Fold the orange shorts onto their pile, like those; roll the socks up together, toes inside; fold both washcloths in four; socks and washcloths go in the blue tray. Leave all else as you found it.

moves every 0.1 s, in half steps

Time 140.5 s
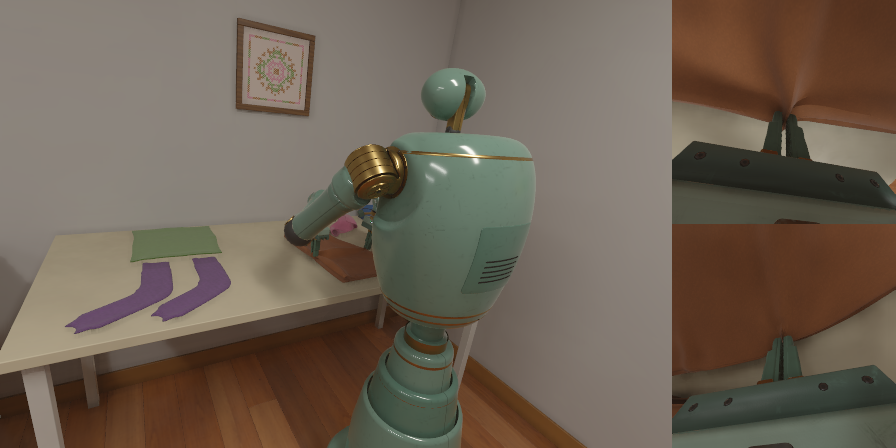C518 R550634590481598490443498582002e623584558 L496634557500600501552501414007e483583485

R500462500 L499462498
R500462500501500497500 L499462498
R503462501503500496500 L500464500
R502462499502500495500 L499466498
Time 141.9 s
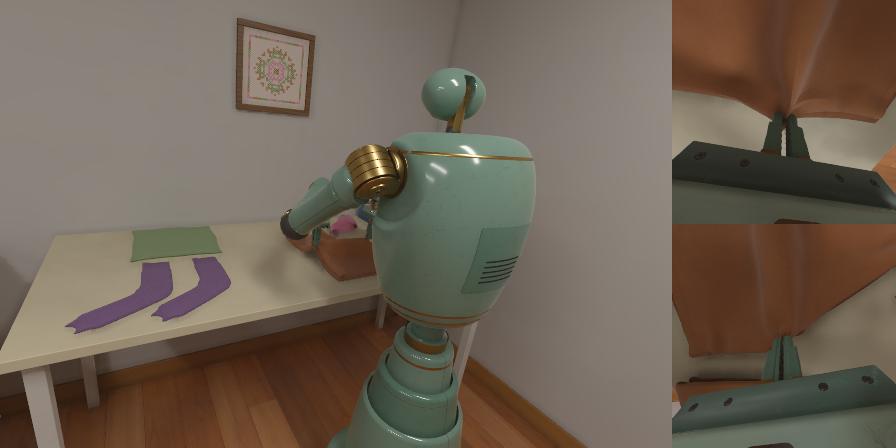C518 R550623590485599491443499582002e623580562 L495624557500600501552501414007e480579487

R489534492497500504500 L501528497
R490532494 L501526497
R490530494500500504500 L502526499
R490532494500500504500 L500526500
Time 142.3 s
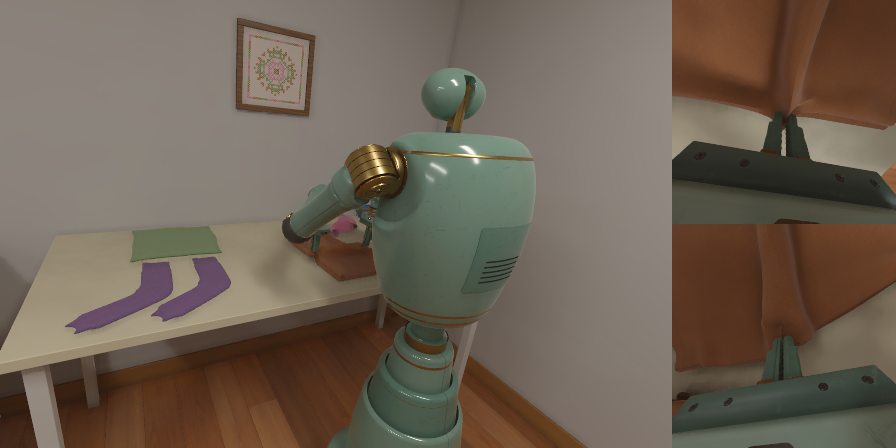C518 R548630588483598490443498582002e621583559 L495629557500600501552501414007e481581486

R490532494499500503500 L500526500
R490530494499500503511 L502524499
R495518494499500503500 L502516499
R499506498
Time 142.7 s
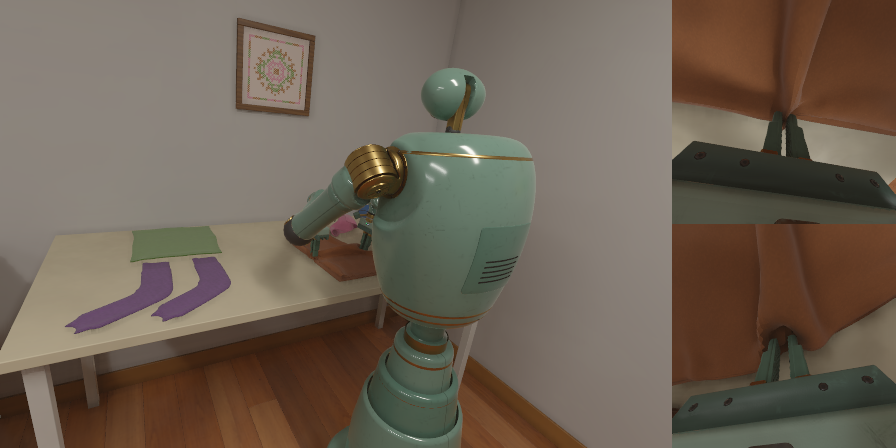C518 R546636587481598489443498582013e620585557 L495634557500600501551501414007e483583485

hold
hold
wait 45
R502500499500500500513
hold
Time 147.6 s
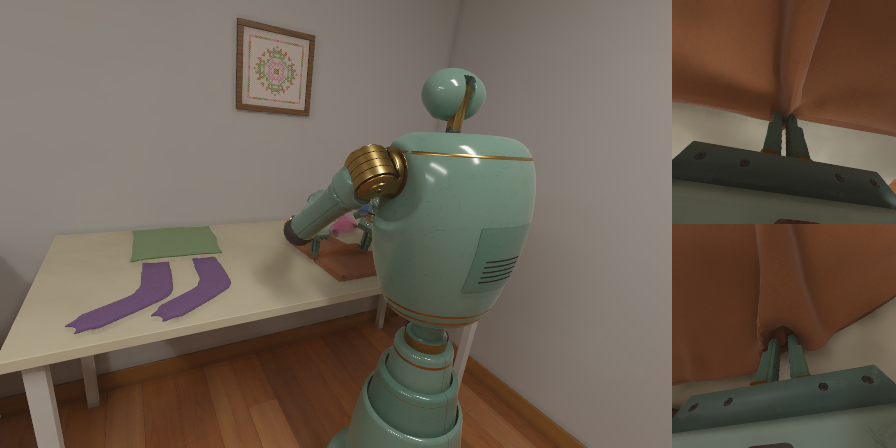C518 R546636587481598489443498582013e620585557 L495634557500600501552501414007e483583485

hold
hold
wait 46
R500496500500500500507
R503484501
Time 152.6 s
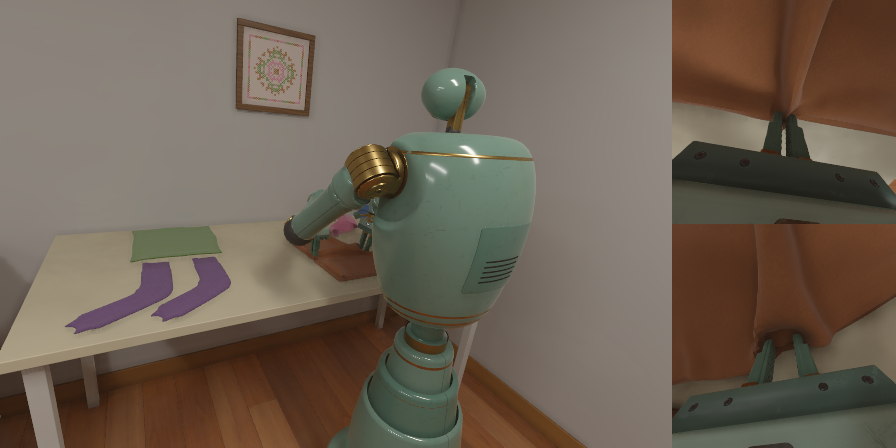C518 R546636587481598489443498582026e620584557 L495634557500600501552501414007e483583485

R505472502500500500514
R506466504
R505466502500500500522
R509480505
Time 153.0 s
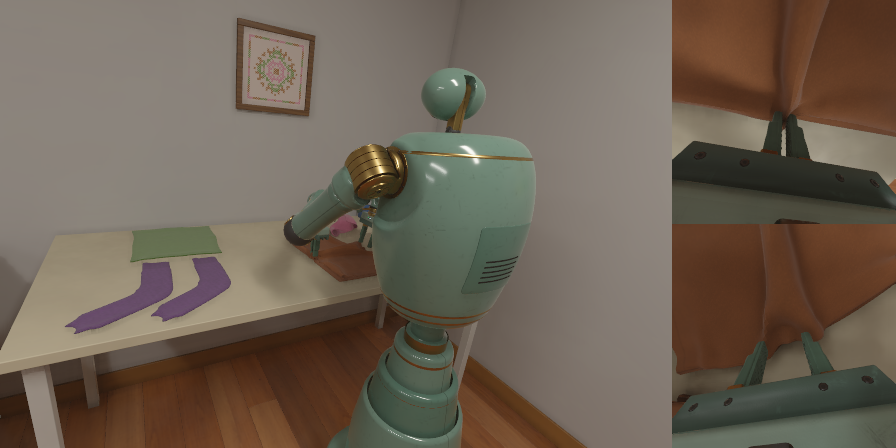C518 R547629588481598489443498582048e622583559 L495634557500600501552501414007e483583485

R514496506500500500508e505504497
R514504506
R512504505
R509502505
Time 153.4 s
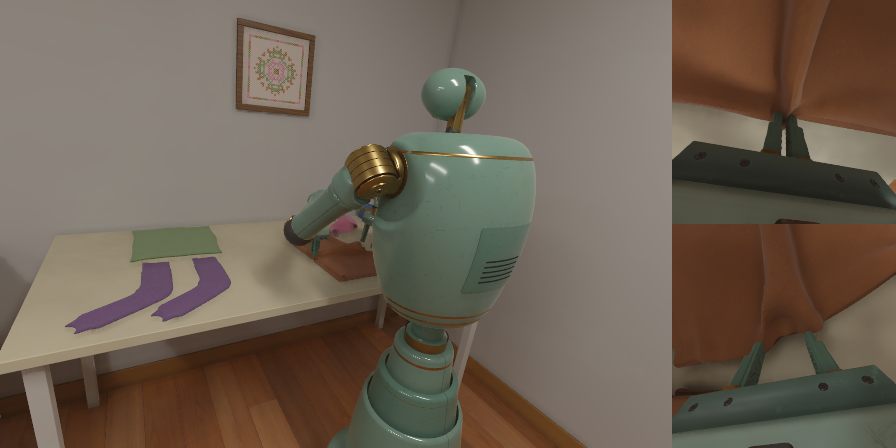C518 R550629590481598489443498582056e623583559 L495634557500600501552501414007e483583485

hold
hold
hold
R495500498505498493514
R488500499508496485528
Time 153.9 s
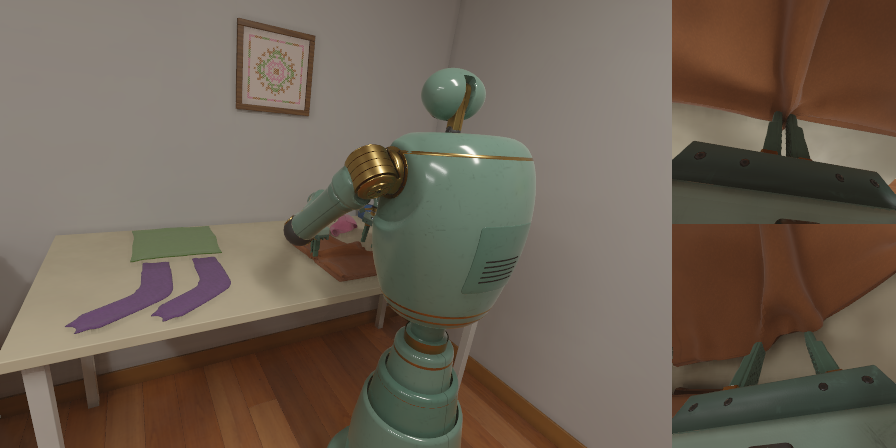C518 R551629590481598490443498582056e623583559 L495634557500600501552501414007e483583485

R485500501509496482500
R485498501509496482514
R487498500512494483500
R487500500510494484500
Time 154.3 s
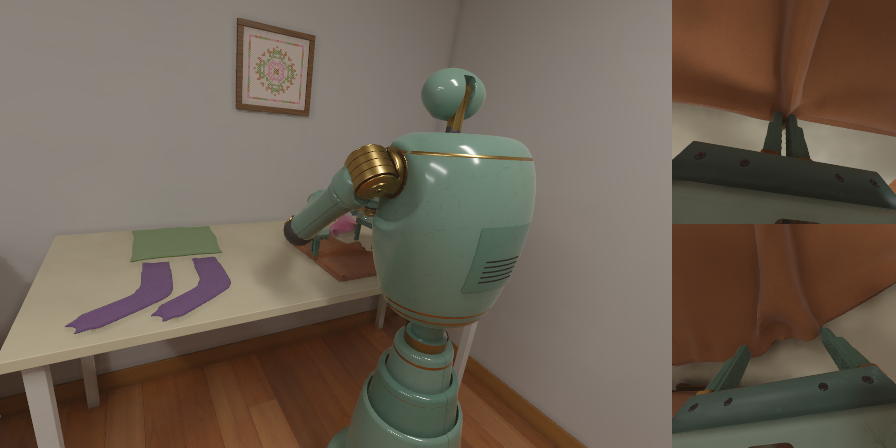C518 R547629590496600497440500580098e615580560 L495634557500600501552501414007e483583485

R491510500506498490500
R495522498
R498526496500500500500
R498526496
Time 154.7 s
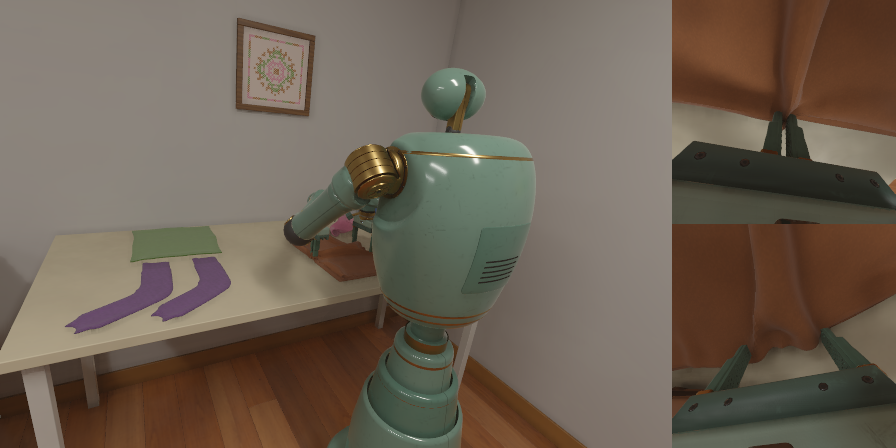C518 R546633590501600500439501579098e611580559 L495634557500600501552501414007e483583485

R498528496
R499526498
R500514500
hold
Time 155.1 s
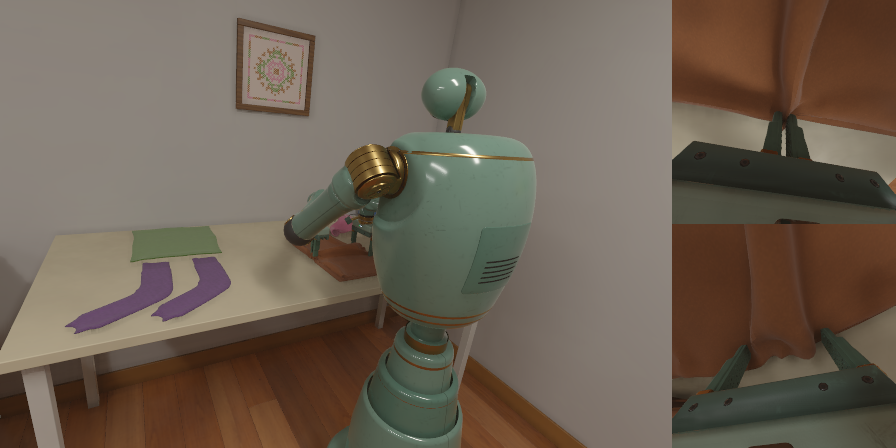C518 R545637590500600500439500579098e610581558 L495634557500600501552501414007e483583485

hold
R502508499500500500492
hold
R503508496
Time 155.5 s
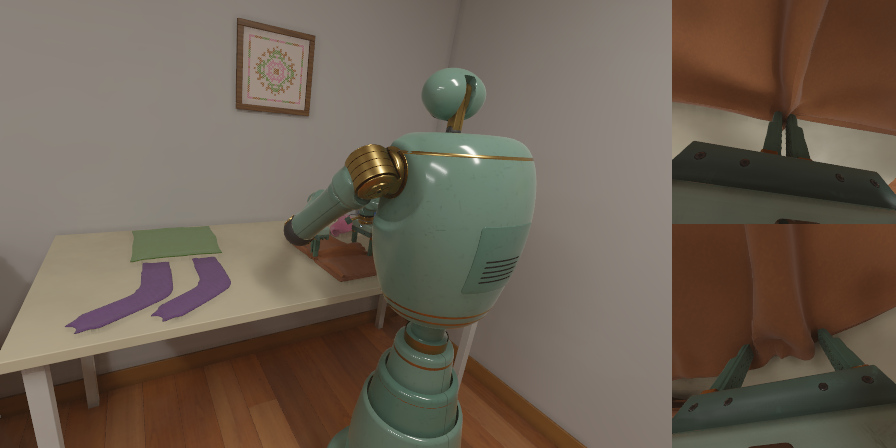C518 R545637590500600500439500579091e610581558 L495634557500600501552501414007e483583485

hold
R504508498500500500495
hold
R504508498499500498493
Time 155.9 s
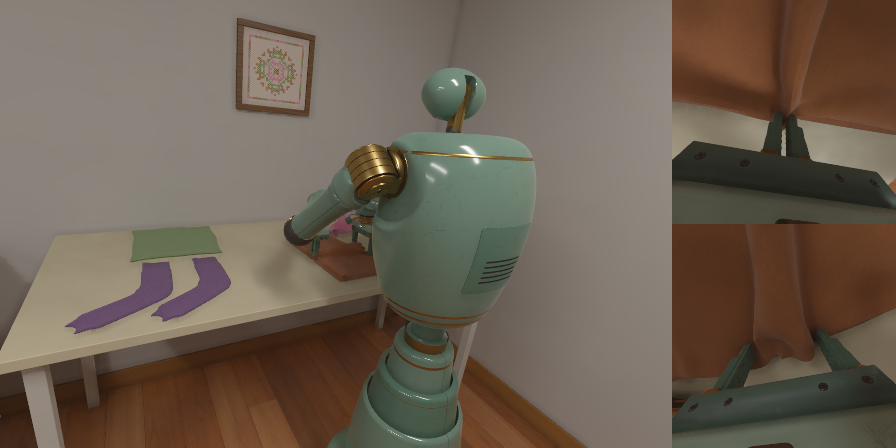C518 R545637589500600500439500579086e610581558 L495634557500600501552501414007e483583485

hold
R504508498500500500494
R505508496
R505508497500500500494
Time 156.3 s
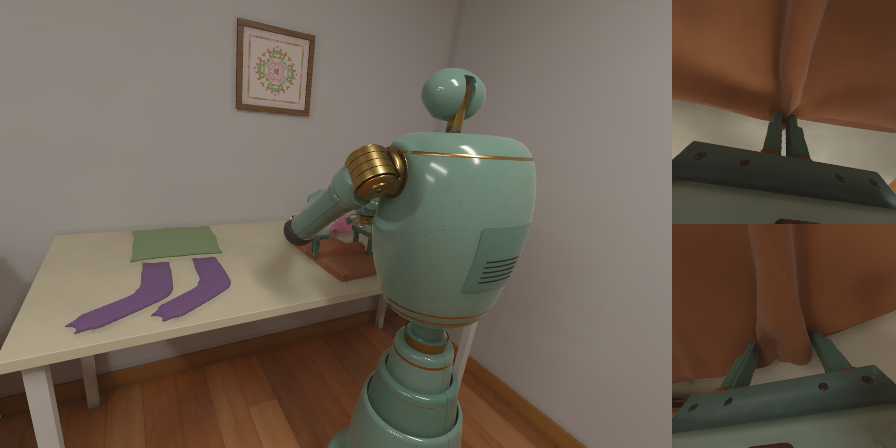C518 R545637589500600500438500579068e611581558 L495634557500600501552501414007e483583485

R505508497
R505508497499500498494
R505508497
R505508497502500499494
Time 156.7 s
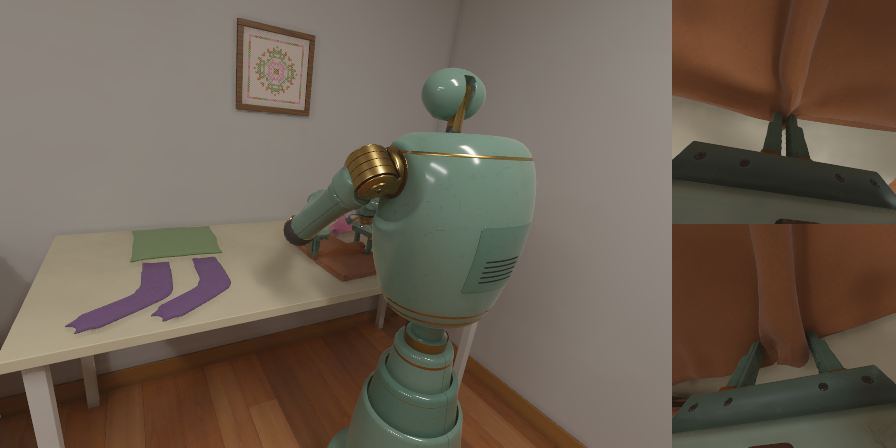C518 R545637589500600500438500579062e611582558 L495634557500600501552501414007e483583485

hold
R505508497499500498495
hold
R505508497500500500493
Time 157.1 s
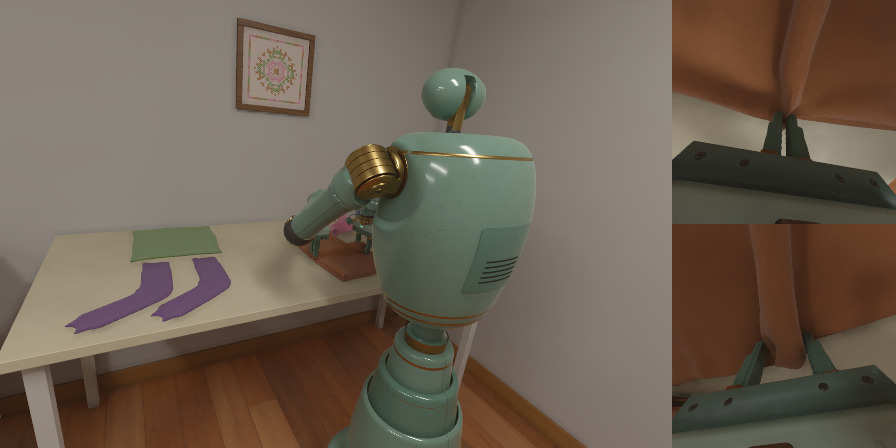C518 R546637588500600500438500579045e611582558 L495634557500600501552501414007e483583485

hold
R505508497500500500495
hold
R505508497499502498493
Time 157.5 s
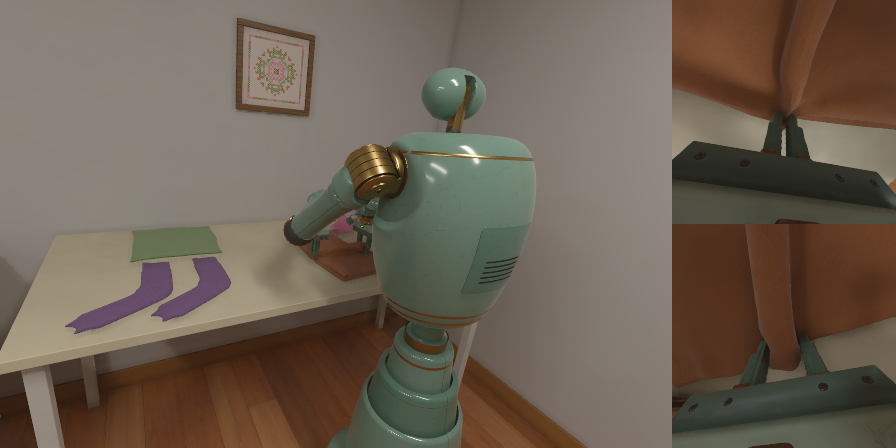C518 R546637588500600500439500579033e612582558 L495634557500600501552501414007e483583485

hold
R505508497500500500494
R505508496
R505508496499500498494
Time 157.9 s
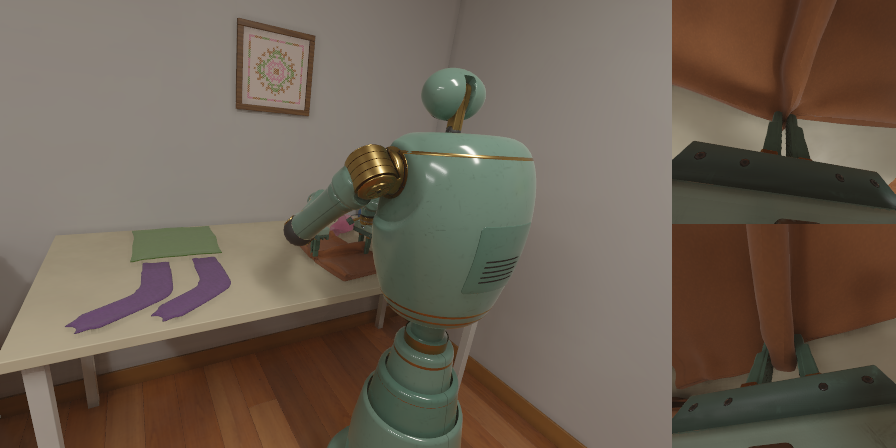C518 R546637588500600500439500579027e613582558 L495634557500600501552501414007e483583485

hold
R505508497502500499493
hold
R505508497499500498494
